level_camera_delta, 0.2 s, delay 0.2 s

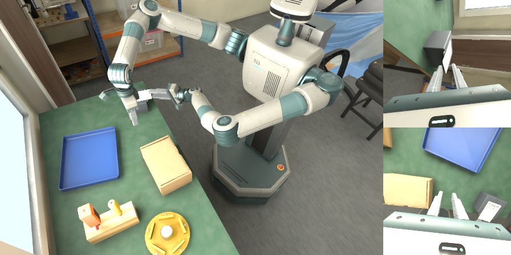R -268 828 701, 0 100 0, -47 0 88, 30. L -224 926 970, -91 26 33, -30 -95 -9, 30. Base. Camera 1815, -1 78 62, 100 1 0

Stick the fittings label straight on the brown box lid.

R500500500 L485506505500501500500 B500500500
